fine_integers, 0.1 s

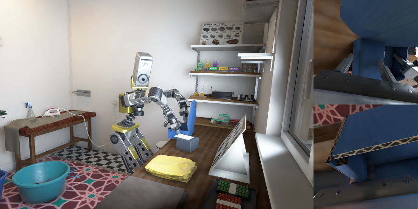R 448 -73 25, 52 2 -85, -4 100 0, 9. L 428 156 83, 34 -40 -85, -11 -91 39, 71. Base. Camera 834 -1524 507, -38 91 -16, 92 39 3
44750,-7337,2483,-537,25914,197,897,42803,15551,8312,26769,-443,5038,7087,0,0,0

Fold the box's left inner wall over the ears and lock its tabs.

44702,-7231,2169,-591,25764,232,0,43207,14988,6636,27713,-245,5877,5987,-2,-1,2
